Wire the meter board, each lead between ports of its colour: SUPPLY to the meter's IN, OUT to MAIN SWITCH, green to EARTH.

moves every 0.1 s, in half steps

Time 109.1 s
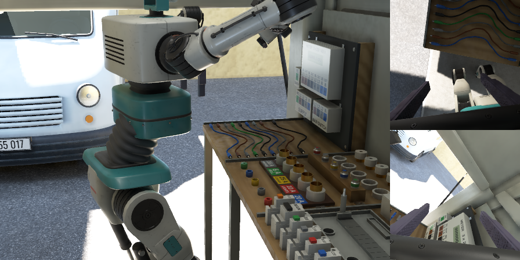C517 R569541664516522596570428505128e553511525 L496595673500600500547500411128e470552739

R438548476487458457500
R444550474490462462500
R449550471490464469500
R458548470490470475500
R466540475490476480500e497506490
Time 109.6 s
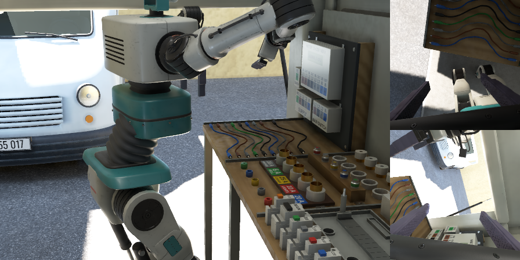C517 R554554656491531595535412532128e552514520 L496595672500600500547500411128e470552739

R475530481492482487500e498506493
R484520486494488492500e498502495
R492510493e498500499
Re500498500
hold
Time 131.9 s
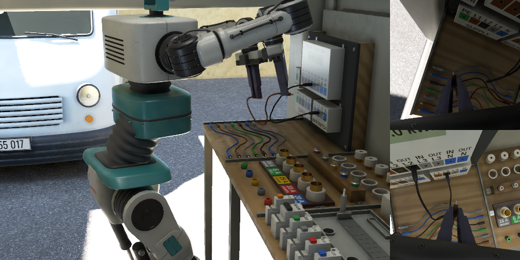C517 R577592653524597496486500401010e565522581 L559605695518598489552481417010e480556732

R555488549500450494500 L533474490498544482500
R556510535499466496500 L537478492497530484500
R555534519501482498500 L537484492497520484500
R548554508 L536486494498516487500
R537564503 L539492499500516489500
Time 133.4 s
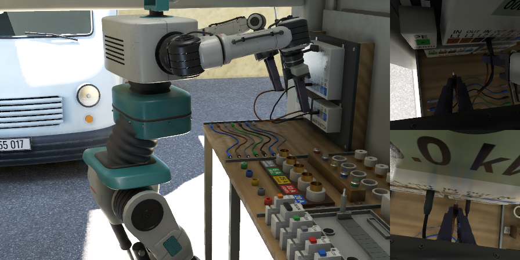C517 R597611662527596504513500401010e567536586 L578598694531592478513472405010e487556727

R511502500
R515500501
R516500502
R520500503
R525500502
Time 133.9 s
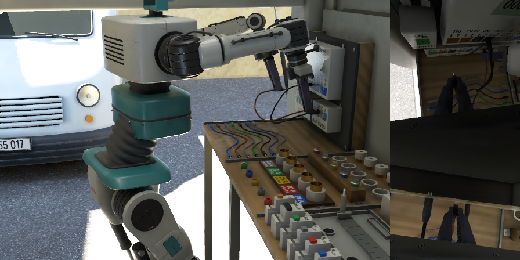C517 R599611663526597503514500401010e566537587 L578598694532592478513472405010e487556727

R528500504
R535500504
R531500502
R521500501
R511500500
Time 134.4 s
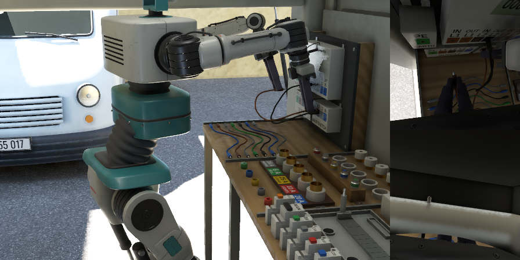C517 R600611663524597503514499401010e566537588 L578598694532592478513472405010e487556727

R503500499
R496500499
hold
hold
R498500499500500500510
R500500500500500500508
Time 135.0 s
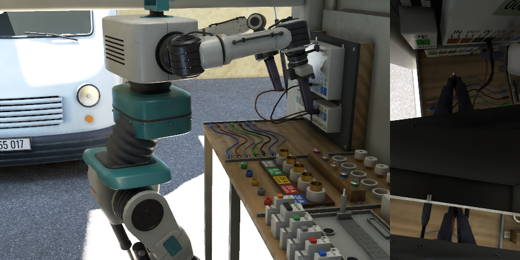C517 R600611663528596504514500401010e566537587 L578598694531592478513472405010e487556727

hold
hold
hold
hold
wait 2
R490480499 L502494501
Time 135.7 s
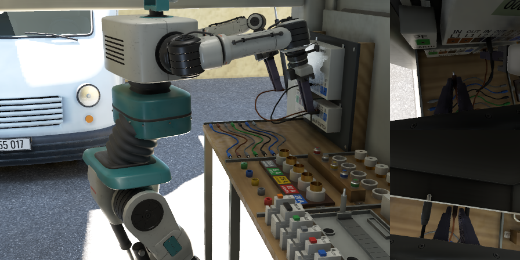C517 R600611663527596504514500401018e566537587 L578598694531592478513472405010e487556727

R478458496 L503486499503500499500e502484501
R474442495 L504482495
R476436496 L506484494504498499500
R476436496 L508486494504498499500
R472442490499502502500 L511486493504498499500
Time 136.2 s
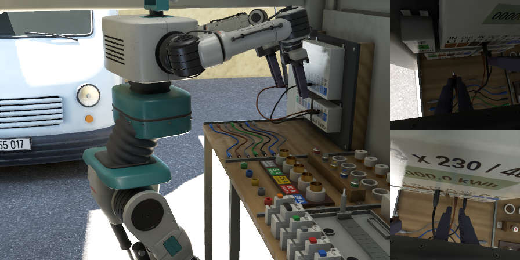C517 R594596662528596504514500401018e566528584 L580594693532593481514475404010e489552726

R471464468499512502500 L515484488503498499500
R469490443500524500500 L517486483503498499500
R472520418498538499500e509488446 L519486481500500500500
R475542404499550502500 L522484485497500501500
R476554407499558502500 L524484487496502501500
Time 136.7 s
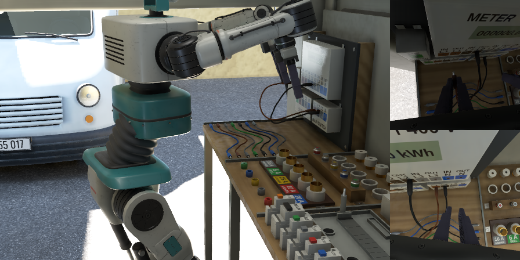C517 R586595644528596497486501401018e567524572 L585590689532593482515476404010e494549722

R478558418499558502500 L523488489494502500500
R481552440499548502500 L520496497494502500500
R485540459498538499500 L517500500
R487532472498532499500 L516500502
R486530478499528502500 L516500502
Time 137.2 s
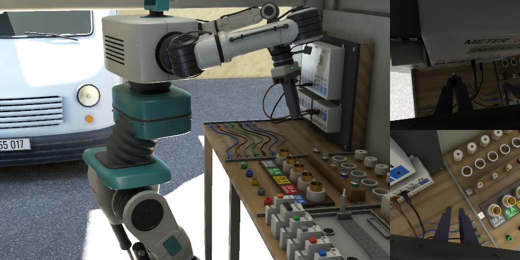C517 R581608629524596485445500416018e569529565 L590589688531592478513472405010e498548717

R490528486499526502500 L516502503
R491524490500522500500 L513502500
R493514495500512500500 L506500500
L502500501
hold
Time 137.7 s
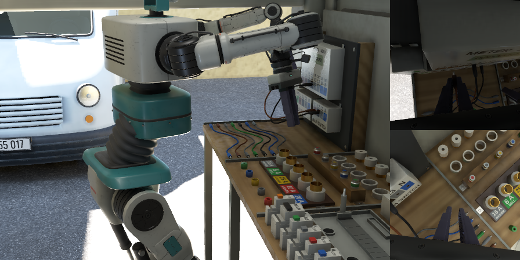C517 R579613626520596481433500426018e570531566 L593589688532592478513473405010e500547715

hold
L506502502
L512502502499500502500
L516502502
L516500502
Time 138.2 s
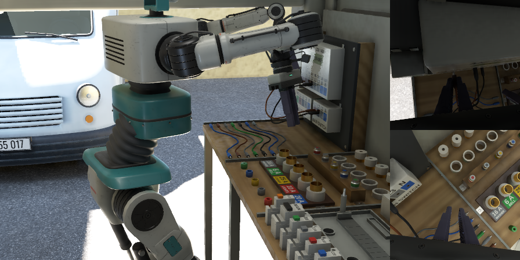C517 R579613626520596481433500426018e570531566 L595589688531592477513472405010e502546712

L516500502
L518498502
L524500504
L528500504
L532500505
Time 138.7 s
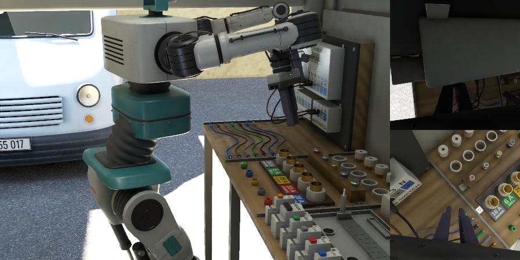C517 R579613626521596481433500426018e570531566 L597589689528593477513472405011e506544706

L530500504
L520500503
L509500503
L502500501
L496500501
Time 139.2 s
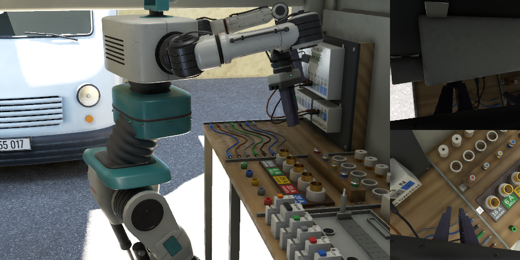C517 R579613626520596481433500426018e570531566 L598589689530593477513473405011e505545708

hold
L496500499
hold
hold
L498500499499502502510
L500500500499502502508
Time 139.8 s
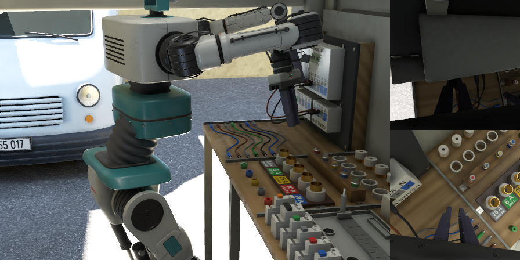C517 R579613626520596481433500426018e570531566 L598589689531592477513472405012e504546709

hold
hold
hold
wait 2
R494504498500512500500 L494476504
R486508497500526500500 L484456509503498499500
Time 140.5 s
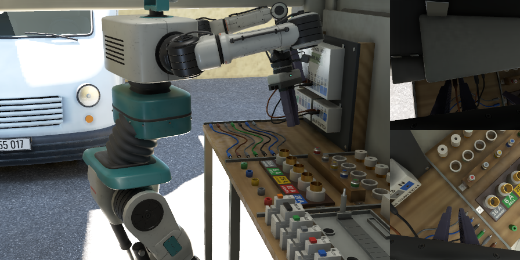C517 R579613626520596481430500428018e570531566 L597587689530592477513472405019e504545709

R480512495500534500500 L472476518509490499500e477486536
R481514493500536500500 L463512527517480500500e466500549
R483516494500534500500 L458534530525462502500e466512543
R483514494500530500500 L453542532524446504500
R485516495500528500500 L437544539515436505500
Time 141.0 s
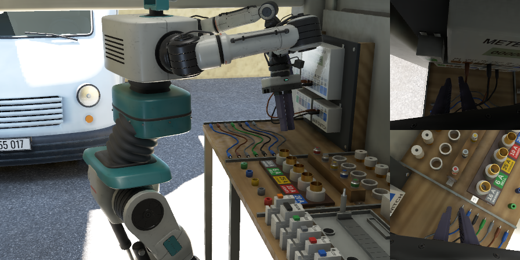C517 R574617625513596475411500454018e570533568 L587590696533594502539489409019e496545719

R487516495500528500500 L423544543504432506500
R486518497500526500500 L420546540496430505500
R488518498500524500500 L427548532492430506500
R491516497500518500500 L442550520491430507500e485520512
R492516497500514500500e500502500 L453552513494430511500
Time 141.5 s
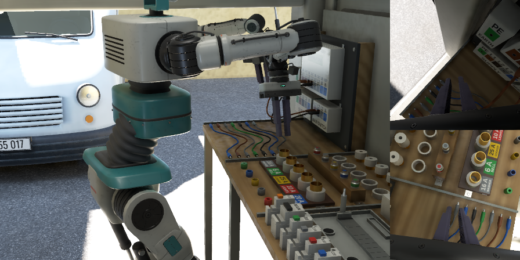C517 R570622624507596473403500476018e570537569 L567603705520596518588490453019e488552727

R494518498500512500500 L459558509498430512500
R496518499500512500500 L464568506500432511500
R496522499500510500500 L473578503502440511500
R497522501500506500500 L480578502503452510500
R497520501 L487566500507472505500
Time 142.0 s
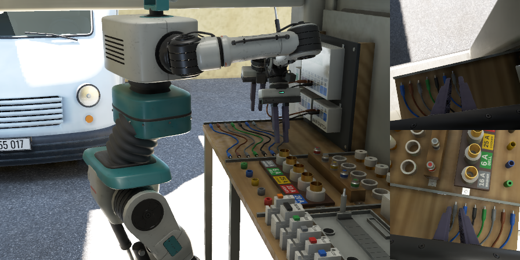C517 R569627623504596472401500485018e571539571 L558622707497597524599501510019e492561722

R498514499500502500500 L496550501508492501500
R500506500 L500526500
L500508500
hold
R500500500
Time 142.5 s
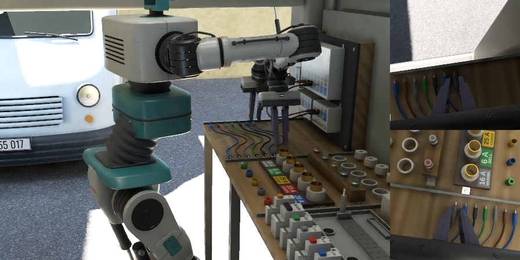C517 R569629623504596472401500486018e571540571 L557629707496596527599501514019e492564720

R500502500 L500500500
R500510500502498501500 L500510500501502498500
R499520502502496501500 L502520501501504498500
R499526502 L502524501
R500526500 L501524498e501504498
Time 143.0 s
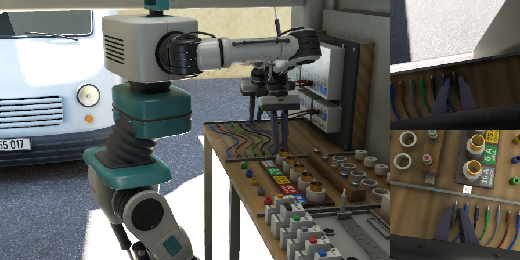C517 R569633624504596473401500485018e571542571 L558633707497596528599500512019e492566720

R500518500 L501518498
R500510500501500498500 L500510500
R500506500 L500506500
hold
hold
R500502500499500502482 L500502500500500500482
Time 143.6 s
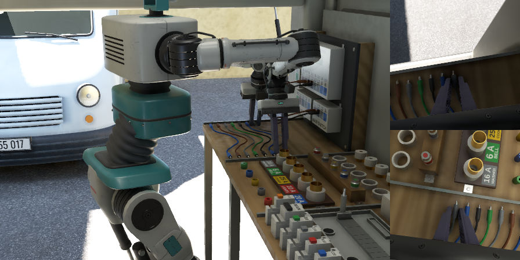C517 R569635624505596473401501485018e571543572 L558635707497596528599500512019e492566720

hold
R500502500500500500500
hold
hold
hold
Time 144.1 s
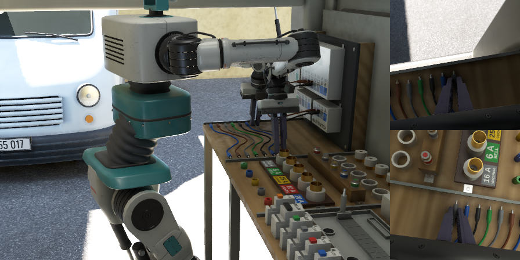C517 R569635624504596473401500484010e571543572 L558635707497596528599500512010e492566720

hold
hold
R498484506504500501500 L502484494496500501500
R499466510506498500500 L502464488492502499500
R497454509506488500500 L499436478483512500500
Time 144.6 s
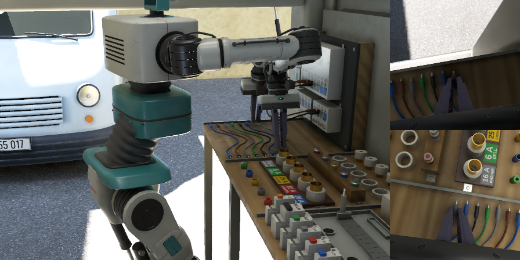C517 R569631625505597476402500483010e571542570 L558630705498597523599500510010e492565721

R493452508506474502500 L496416469475526504500
R493454508506460502500 L494408464468542506500
R494460506504450501500 L491410459464554504500
R496464505502446501500 L490420462470562500500e490468516
R499468504500446500500 L492432468479566495500e491470514
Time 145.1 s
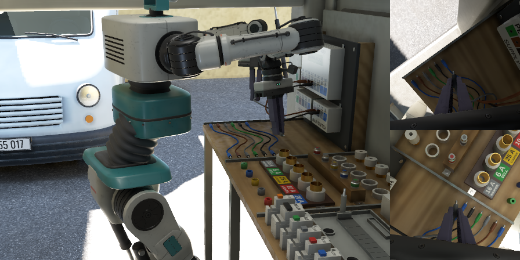C517 R567620627511598483415501447010e571535566 L556608696500600498595500469010e489557726

R503470503501446498500 L495442473487568489500
R507470505499444497500 L497446473495568483500
R510466508499442497500e496478486 L504448472502564475500
R509466510501438496500e495474477 L516454467506560470500
R511466512502434494500 L536466464509556467500
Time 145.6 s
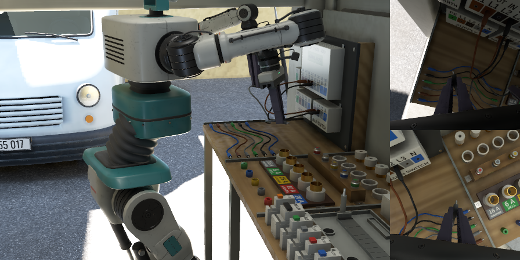C517 R569611629521597493456503410010e570529561 L557593687515599492557484419010e486552729

R512466513505434493500 L556474462513552469500
R514468515506438494500 L575472463524550481500
R516470516506446494500 L589468466539544492500
R520474516506466496500 L593466476546530501500
R524478517505484498500 L586472490543514505500
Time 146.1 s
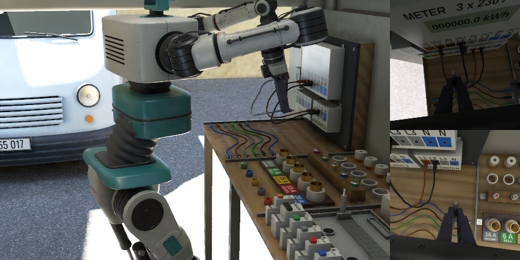C517 R574602633526596511508509401010e569527552 L580584678526596512514509401010e501542713

R526484518503492499500 L568506507527504501500
R527488514502494501500 L549546517511500500500
R524492511 L533568520
R521496507501498498500 L524572517
R523496506501496498500 L518570515e502530501
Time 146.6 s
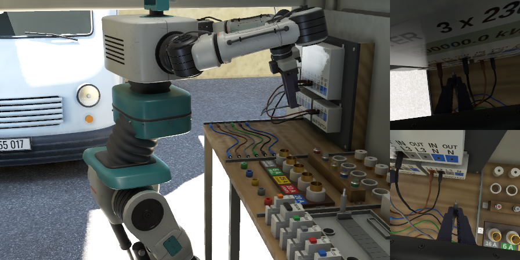C517 R580599636526595514513510401010e569527552 L591598682525595520513517402010e508545702

R526498505 L514568514e500528500
R528498506 L511560512e500526500
R526500505 L507550509
R515500501 L502528505
R504500499
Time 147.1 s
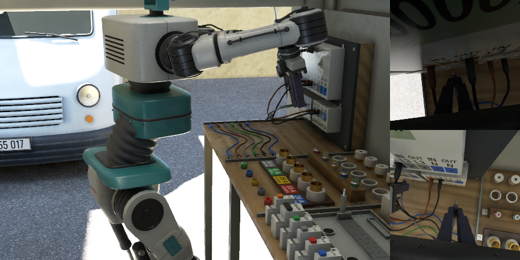C517 R586599637526596514514511402010e569528553 L593610684525595520513517402010e508551702

L500498500
hold
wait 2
L506500502
L512502502
L515502501
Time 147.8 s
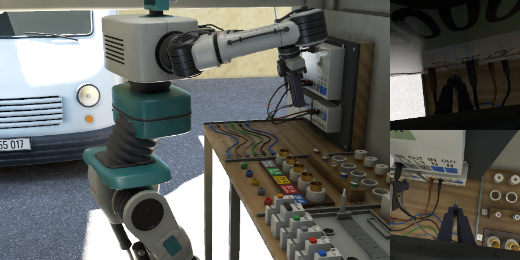C517 R586599637526595514514511402010e569528553 L594610685525595520513517402010e508551700

L516500502
L516498503
L518498502
L522500504
L527500503501500496500
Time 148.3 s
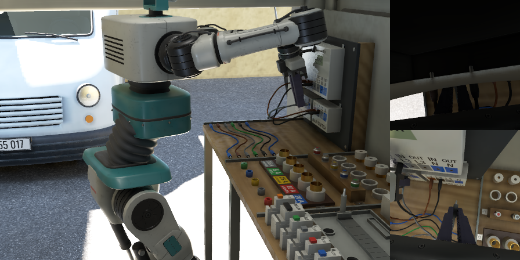C517 R586599637526595514514511402010e569528553 L598611685524595520513517402010e511550695

L527500503
L530498504
L520500503
L508500501
L502500501
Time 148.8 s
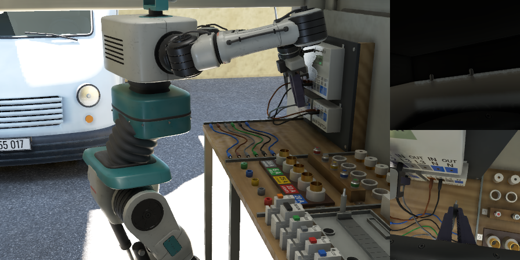C517 R586599637526595514514511402010e569528553 L598611685523595520514518402011e511550694

L496498499
L496498499
hold
hold
L498498499500500500510
L501498498500500500504
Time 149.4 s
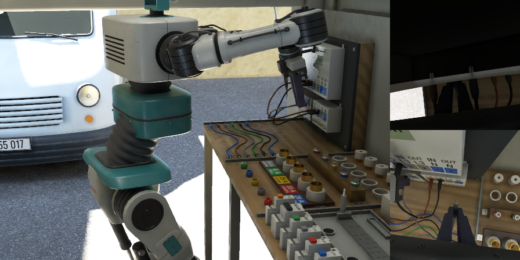C517 R586599637526596514514511402010e569528553 L598611685526595520513517402010e510551697

hold
hold
L500498500
hold
hold
hold
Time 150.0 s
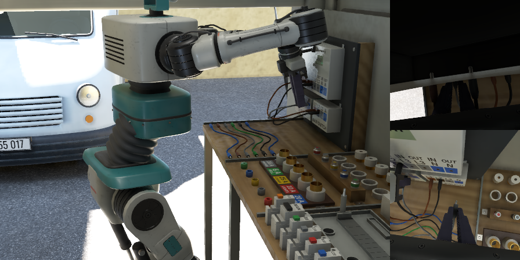C517 R586599637526595514514511402010e569528553 L598610685526595520513517402014e510551697

R500490500 L489478494
R499478502502498501500 L477452488499500502500
R500470506506498500500 L471436486
R501470509506500500500e498498493 L473432486501498503500e497460509
R502474513508500501500e496488494 L476426483
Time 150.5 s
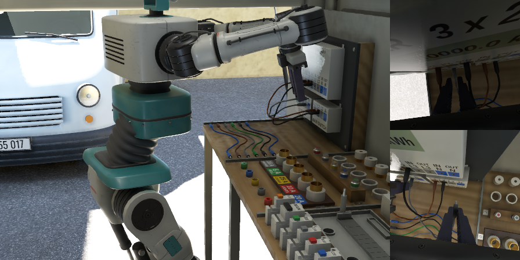C517 R586593638526595517514514402010e569527551 L593598682525595520514517402014e509545700

R500476517508498501500 L476426483499500504500
R502472520508498501500 L472438484496498505500
R501472522506500502500 L465458485490494505500
R503476535506500502500 L456492493475486504500
R505480553 L445518506461476501500
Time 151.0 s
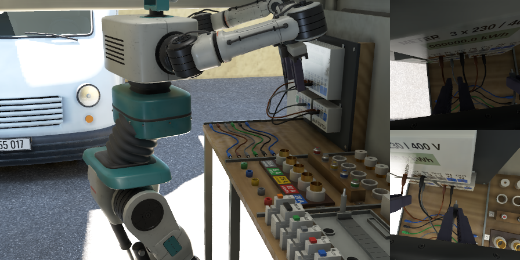C517 R586586643525594523515520403010e568524554 L585584678522596515517512402014e506539705

R508486567 L430520543468470495500
R512488574498502499500 L421516578482466491500
R517494572497502497500 L431536592497460497500e425532580
R522502563497502497500 L447560590507458505500e447522549
R525516538 L463564568509464510500
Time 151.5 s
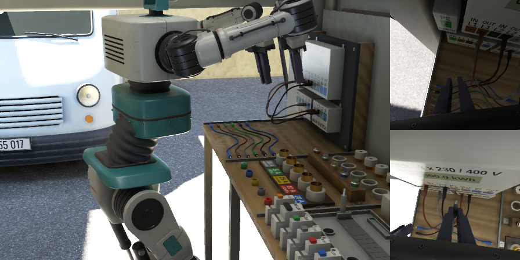C517 R589583662525594522514519403010e567523574 L566591695524597506547494412014e488550727

R524524515500500500500 L476552543507472509500
R524522504 L482542515504476506500
R520518503 L485538499501478503500
R510512501 L491522497499486502500
L497508497
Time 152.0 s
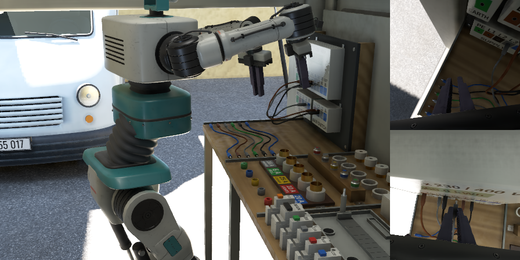C517 R596589666525595521514518403010e567527577 L560605702516598514568500427014e486554728

hold
L500500500
hold
R502500501
R506500502
R509502503
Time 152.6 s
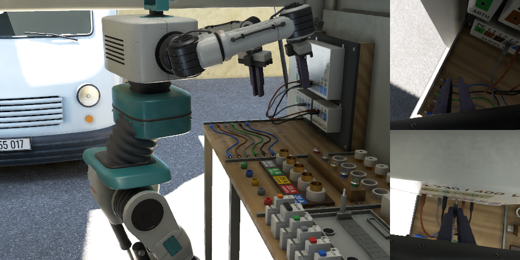C517 R596589666525595521514518403010e567527577 L560605702515598514568500427014e486554728

R512502502
R516500502
R518500502
R522500504
R527500503
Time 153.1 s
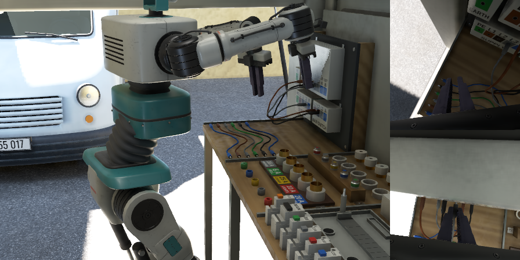C517 R598589666523595521514518403010e567528579 L560604702516598514568500427014e486554728

R532500505
R537500504502502494500
hold
R518500502
R508500501
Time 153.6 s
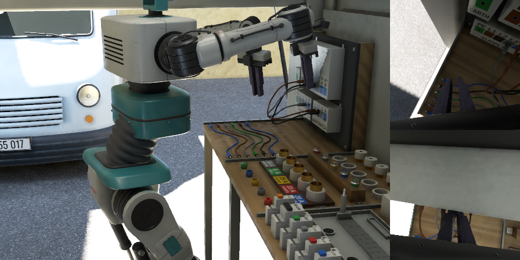C517 R600589666522596520514517402010e567528580 L560604702516598514568500427014e486554728

R500500500
R498498499
R498498499
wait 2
R500498500500500500510
R500498500500500500508
hold
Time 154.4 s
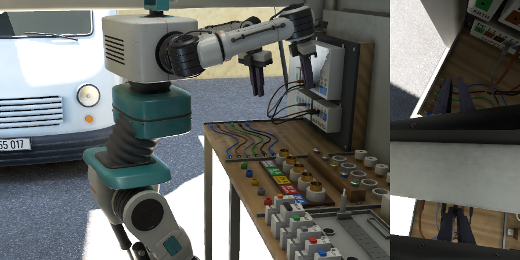C517 R600589667525595521514518403010e567528579 L560605702515598514568500427014e486554728

hold
hold
hold
R502502501
hold
hold
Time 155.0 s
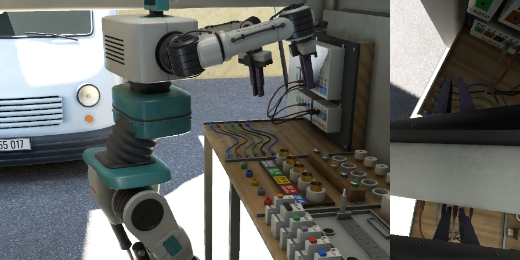C517 R600589667525595521514518403018e567528579 L560605702515598514568500427014e486554728

hold
R495480496 L495504502503486499504
R488464492 L489510507503470499500
R476466479498506499500 L485516507501458498500
R464482464496516501500 L482522509501450498500
